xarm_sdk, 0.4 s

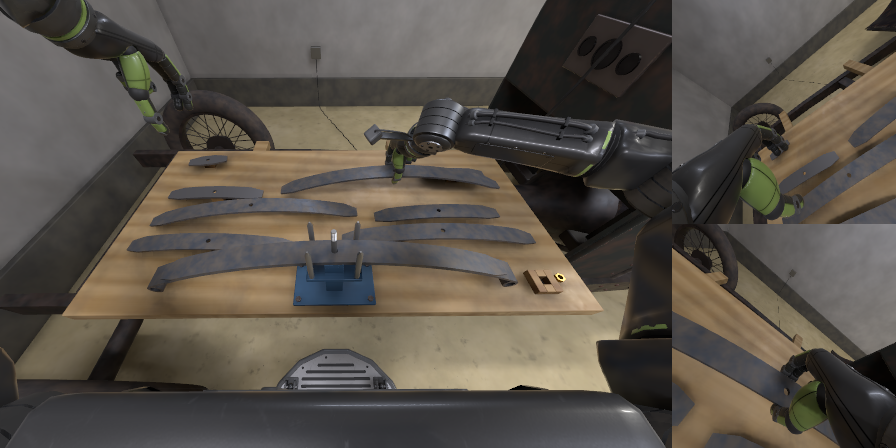R 560 -152 86, 4 0 -100, 100 1 4, 29, tips 15 26 124, 24 72 125, 6 69 125, -10 43 56, -22 42 51. L 481 276 282, 0 0 -100, -100 -1 0, 65, tips 15 -7 124, 24 -86 125, 6 -87 125, -10 -41 66, -21 -39 60. Base. Head 0 52. Camera 99 0 468, 61 0 -79, 0 -100 0
right.set_servo_cartesian([560.2, -151.7, 86.1, 177.5, -0.1, 90.4])
right.set_gripper_position(257)
right.move_thumb(14.6, 26.4, 124.0)
right.move_index(24.2, 72.2, 124.9)
right.move_middle(6.4, 68.8, 124.8)
right.move_ring(-10.3, 43.2, 55.5)
right.move_little(-21.8, 41.9, 50.6)
left.set_servo_cartesian([480.7, 276.2, 282.0, -179.8, -0.2, -89.3])
left.set_gripper_position(572)
left.move_thumb(15.3, -6.9, 123.9)
left.move_index(23.9, -86.3, 125.2)
left.move_middle(6.0, -86.6, 125.2)
left.move_ring(-9.7, -40.5, 65.8)
left.move_little(-21.4, -39.0, 59.8)
base.move(0.0, 0.0, 0.0)
head.move(-0.2, 52.0)

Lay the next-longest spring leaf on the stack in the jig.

right.set_servo_cartesian([538.1, -129.4, 140.6, 177.3, -0.1, 90.4])
right.set_gripper_position(127)
right.move_thumb(16.1, 43.0, 119.9)
right.move_index(23.3, 63.8, 123.3)
right.move_middle(6.1, 62.3, 122.4)
right.move_ring(-10.6, 43.5, 55.3)
right.move_little(-21.4, 41.9, 50.6)
left.set_servo_cartesian([480.2, 276.1, 282.3, -179.8, -0.2, -89.3])
left.set_gripper_position(570)
left.move_thumb(15.5, -6.2, 124.1)
left.move_index(24.0, -86.1, 125.2)
left.move_middle(6.3, -87.2, 125.1)
left.move_ring(-9.7, -40.6, 65.3)
left.move_little(-21.3, -39.0, 59.8)
